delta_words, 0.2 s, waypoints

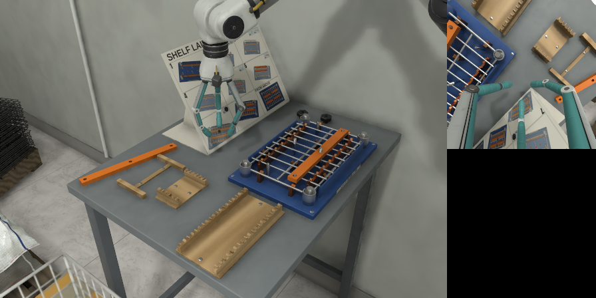R -28 538 921, 0 100 0, -88 0 48, 48, tips 0 -30 200, 26 15 200, -26 15 200. Base. Camera 640, -2 55 84, 100 3 0

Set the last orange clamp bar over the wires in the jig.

R left 39 down 6 near 18 cw 4 close 1t500500500i501500500m500500500 B500500500
